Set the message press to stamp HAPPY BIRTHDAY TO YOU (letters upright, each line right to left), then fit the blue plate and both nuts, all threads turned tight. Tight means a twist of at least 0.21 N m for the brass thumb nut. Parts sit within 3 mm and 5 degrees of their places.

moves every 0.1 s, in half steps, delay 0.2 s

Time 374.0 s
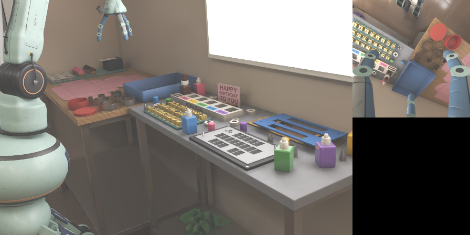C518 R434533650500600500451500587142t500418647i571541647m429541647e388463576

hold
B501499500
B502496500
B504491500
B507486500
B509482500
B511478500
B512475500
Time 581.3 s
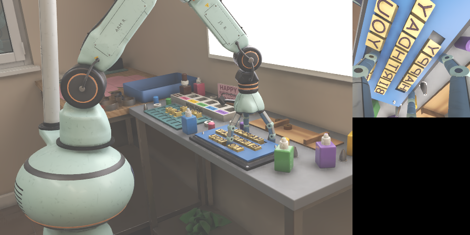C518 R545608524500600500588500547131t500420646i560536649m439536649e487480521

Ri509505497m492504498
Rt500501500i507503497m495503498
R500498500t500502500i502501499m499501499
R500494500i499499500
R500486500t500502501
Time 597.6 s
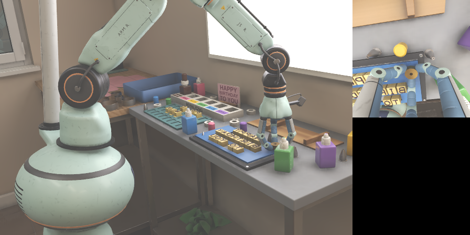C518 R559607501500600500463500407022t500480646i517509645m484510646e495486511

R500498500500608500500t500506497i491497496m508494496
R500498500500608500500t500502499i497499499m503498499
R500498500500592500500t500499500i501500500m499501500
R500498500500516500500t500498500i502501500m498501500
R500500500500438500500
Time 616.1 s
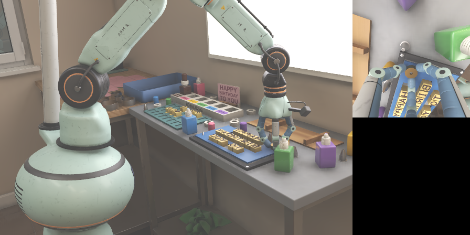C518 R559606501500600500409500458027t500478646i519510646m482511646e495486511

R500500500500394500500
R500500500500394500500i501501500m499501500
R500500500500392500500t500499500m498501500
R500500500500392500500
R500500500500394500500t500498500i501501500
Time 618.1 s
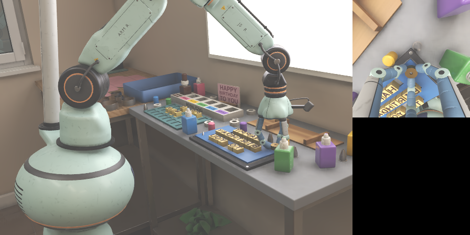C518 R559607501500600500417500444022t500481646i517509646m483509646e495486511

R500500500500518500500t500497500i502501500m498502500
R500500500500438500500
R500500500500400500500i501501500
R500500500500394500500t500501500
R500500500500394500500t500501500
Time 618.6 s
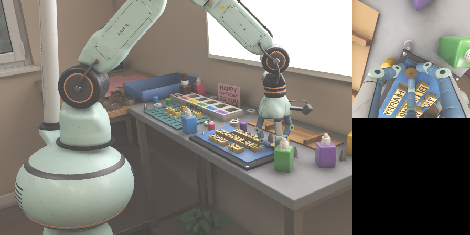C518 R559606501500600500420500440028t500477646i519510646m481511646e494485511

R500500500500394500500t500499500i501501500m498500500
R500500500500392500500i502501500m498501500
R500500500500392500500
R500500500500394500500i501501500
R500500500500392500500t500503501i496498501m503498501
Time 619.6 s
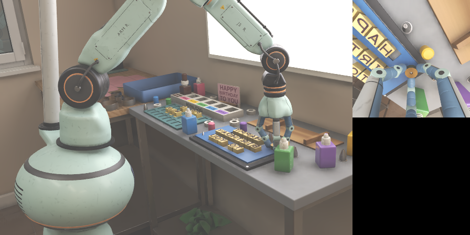C518 R559606501501600500581499442025t500480647i517511647m482510647e494485511

R500500500t500509496i488492493m513494494
R500500500500508500500t500506498i492494496m508496497
R500500500500544500500t500505498m508497497
R500498500500584500500
R500500500500604500500
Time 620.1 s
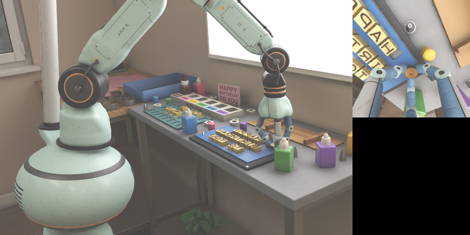C518 R559606501501600500573500432022t500481646i517509646m484510646e494486511

R500500500500606500500t500507497i490495495m508494496
R500500500500608500500t500508497i488495495m509493495
R500500500500606500500t500509496i487494494m511493494
R500498500500608500500
R500498500500608500500
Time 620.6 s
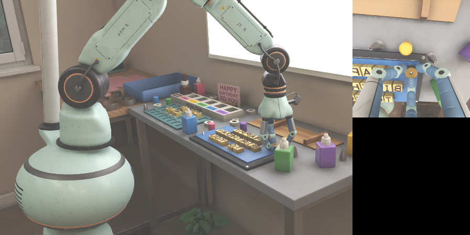C518 R559606501500600500483500401022t500481646i517510646m484509646e495486511

R500500500500606500500
R500500500500606500500t500507497i491495496m508495496
R500498500500606500500t500502499i497498499m503498499
R500498500500594500500t500499500i501501500m499500500
R500500500500520500500t500497500i502502500m497501500
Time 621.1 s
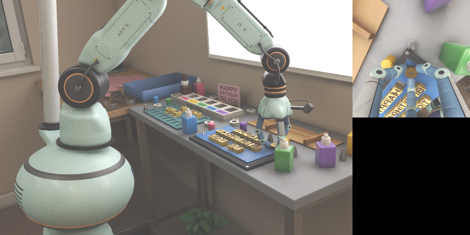C518 R559606501500600500408500461023t500480646i517509646m484510646e495486511

R500500500500438500500
R500500500500400500500i501501500
R500500500500392500500
R500500500500392500500i501500500m499501500
R500500500500394500500t500499500i502501500
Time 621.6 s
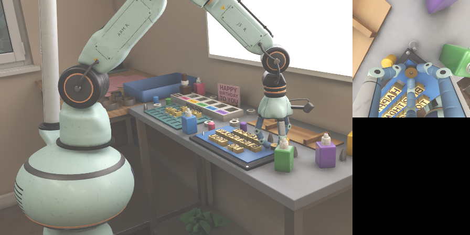C518 R559606501500600500434500425028t500477646i519511646m481511646e495486511

R500500500500394500500m499501500
R500500500500392500500t500498501m499501501
R500500500500392500500
R500500500500392500500t500504500i496498500m503498500
R500500500500394500500t500505500m504497500
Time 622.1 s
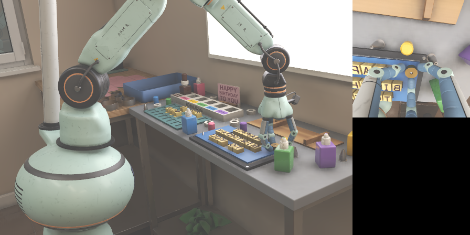C518 R559606501500600500528500404032t500476647i521512646m479512647e494486511

R500500500500408500500t500505500i496498500m504497500
R500500500500482500500t500501499i498499499m502499499
R500500500500564500500t500505498i494496497m507497497
R502500500500600500500t500509496i489493494m512494494
R500500500500608500500t500510496i487493494m512492494
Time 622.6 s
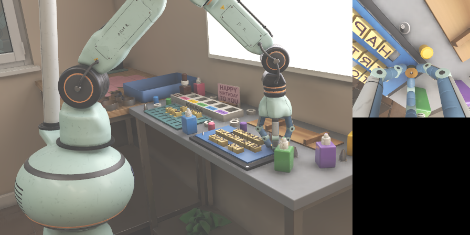C518 R559606501500600500559499420024t500480646i518510646m483510646e494485511

R500500500500608500500t500509496
R500500500500606500500i488494494m511493494
R500500500500606500500
R500500500500606500500i488495494
R500498500500608500500
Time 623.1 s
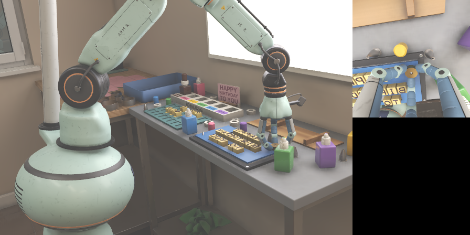C518 R559606501500600500464500407022t500481646i517509646m484510646e495486511

R500498500500608500500t500506497i491496496m508494496
R500500500500608500500t500502499i497498499m503498499
R500500500498594500500t500499500i501500500m499501500
R500500500498518500500t500497500i503502500m497502500
R500500500500438500500
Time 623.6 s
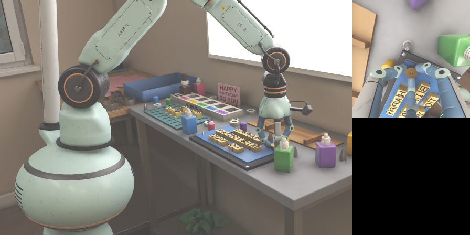C518 R559606501500600500403500477024t500480646i518509646m483510646e495486511

R500500500500400500500
R500500498500392500500t500499500m499501500
R500500500500392500500t500499500m499501500
R500500500500394500500t500498500i501501500m499500500
R500500500500394500500t500499501i501501501
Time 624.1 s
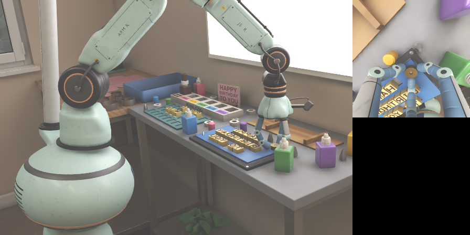C518 R559606501500600499450499413030t500477646i520511646m480512646e495486511

R500500500500392500500t500499501
R500500500500392500500m499500500
R500500500500392502500t500505500i496498500m503498500
R500500500500394502500i495497500
R500500500500408500500t500505500
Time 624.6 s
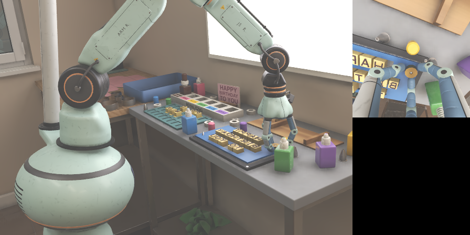C518 R559606501500600499546499411030t500477647i520512647m480511646e494486511

R500500500500482500500t500502499i498499499
R500502500500562500500t500505497i494496496m506497497
R500502500500600500500t500509496i489493494m510494495
R500500500500606500500i490495495
R500500500500606500500t500509496i488494494m510494495
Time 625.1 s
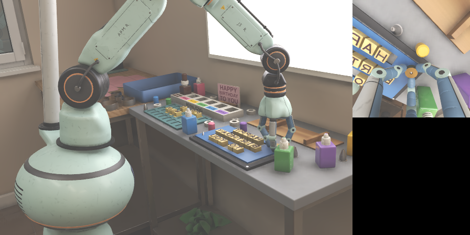C518 R559606501500600499542499409023t500481646i517509646m483510646e495486511

R500500498500610500500t500509496i487493494m511493495
R500500498500608500500
R500498500500608498500i487494494
R500498500500608498500
R500500500500606500500t500507497i490496496m508495496
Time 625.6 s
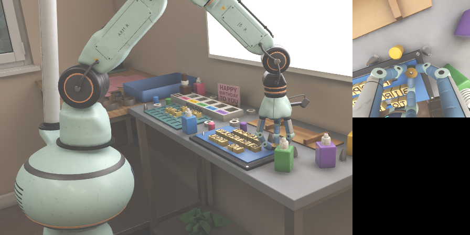C518 R559606501500600500445500416022t500481646i517509646m484510646e495486511

R500500500500606500500t500502499i497498499m503498499
R500498500500594500500t500499500i501500500m499501500
R500500500500518500500t500497500i503501500m497502500
R500500500500438500500i502502500
R500500500500400500500t500498500
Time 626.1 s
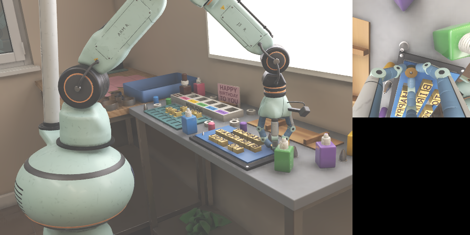C518 R559606501500600500404500473026t500479646i519510646m482511646e495486511

R500500500500392500500i501501500
R500500500500394500500t500499500i501501500m499500500
R500500500500392500500t500499500i501501500
R500500500500392500500t500499500
R500500500500392500500
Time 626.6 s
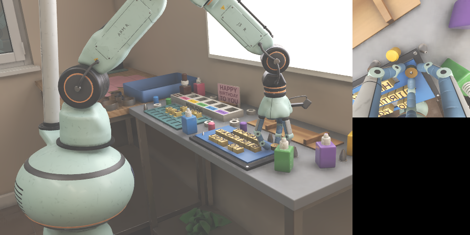C518 R559606501500600500468500405031t500477646i520511646m480512646e495486511

R500500500500392500500
R500500500500392500500t500504500i496498500m503498500
R500500500500392500500
R500500500500402500500t500504500i496498500
R500500500500438500500t500499500i499500500m500501500
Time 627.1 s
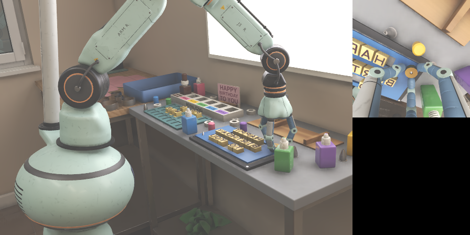C518 R559606501500600500563500422027t500479646i518511646m481511646e494485511

R500500500500478500500t500504498i495497497m505498498
Rt500508497i491493495m510495496
Rt500509496i490493494m511494495
R500500500500508500500i490493495
R500500500500544500500t500507497
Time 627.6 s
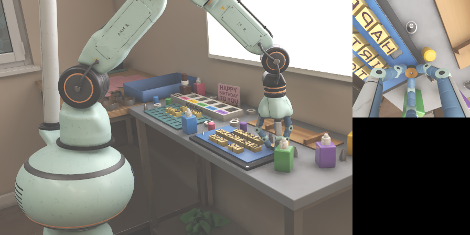C518 R559606501500600500582499443023t500481646i516510646m483510646e494485511

R500498500500582500500
R500498500500600500500
R500500500500604500500i488495495m508493496
R500500500500604500500
R500498500500606500500t500508496i486497494m507490495
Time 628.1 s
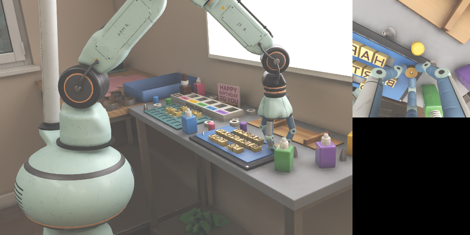C518 R559606501500600500526500403022t500481646i518508646m485512645e495486511

R500500500500604500500i486497494m508490495
R500500500500604500500t500507497i489497495m506493496
R500498500500604500500t500502499i496499499m502498499
R500498500500592500500t500499500i501501500m499500500
R500500500500522500500t500497500i502503500m497499500
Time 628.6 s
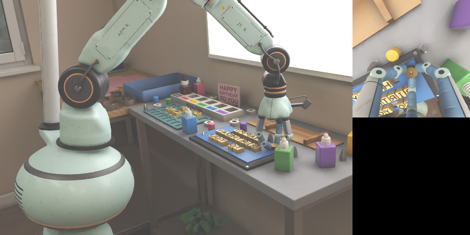C518 R559606501500600500434500425023t500480646i518507646m486514646e495486511

R500500500500446500500
R500500500500410500500
R500500500500402500500m499500500
R500500500500402500500
R500500500500402500500t500499500i501502500m498500500
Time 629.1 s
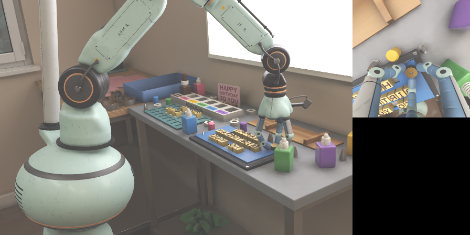C518 R559606501500600500467500405028t500478646i520509646m482513646e495486511

R500500500500402500500t500499501i501502501
R500500500500402500500t500503501i497500501m502497501
R500500500500402500500m502497501
R500500500500410500500t500505500i496498500
R500500500500442500500t500502499i497499499m502498499
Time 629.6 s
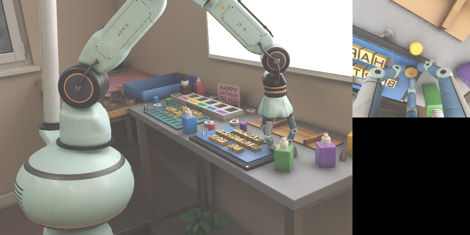C518 R559606501500600500555500417026t500479647i519510647m482511647e495486511

Rt500505497i493496496m507496496
Rt500509495i488492493m513494493
Rt500510495
R500500500500504500500t500511495i486491492m515493492
R500498500500518500500t500518491i479486486m523489486
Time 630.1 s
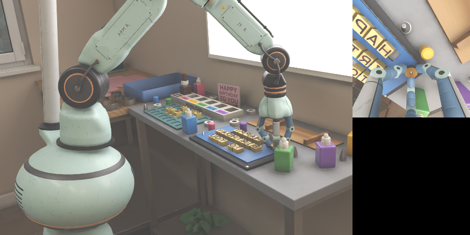C518 R559607501500600500575500433022t500481646i516510646m483509646e495486511

R500498500500534500500t500519490i478486485m524488485
R500498500500542500500i477486485
R500498500500544500500
R502498500500544500500i475489485m520485486
R502498500500544500500i474491485
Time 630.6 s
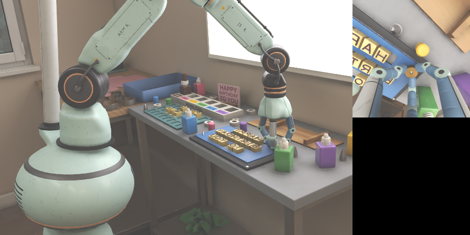C518 R559607501500600500552500415021t500481645i518506645m487512645e495486511

R502498500500542500500m517482486
R500498500500542500500i472494484m516481486
R500498500500534500500m516479486
R498498500500522500500i473497486m516477485
R498498500500516498500i474499487m516475485
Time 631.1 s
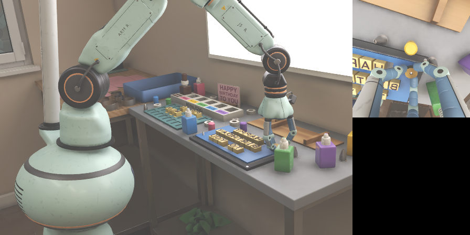C518 R559607501500600500517500401020t500482645i517503644m488515645e495486511

R500498500500514498500
R500498500500514500500i473501487m515473485
R500498500500516500500
R498498500500516500500i473502487m514472485
R498498500500516500500
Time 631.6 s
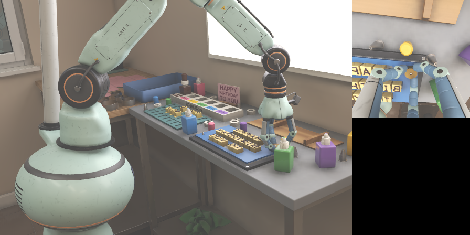C518 R559607501500600500504500400020t500482645i517503644m487515645e495486511

R500500500500494500500t501518491i472504487m514470484
hold
Ri473504487m514470483
hold
Ri474504488m515469483
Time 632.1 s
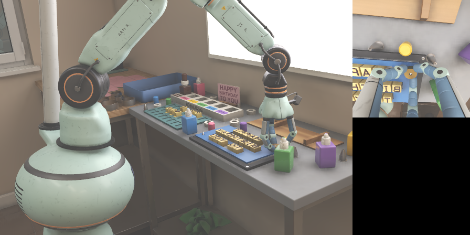C518 R560607501500600500505500400020t500482645i515505644m485514646e495486511

Rt500510496i486501495m512486493
Rt500499500i500499500m501500500
Rt500498500i502501500m498501500
Rt500496500i503503500m496501500
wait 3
Rm498500501
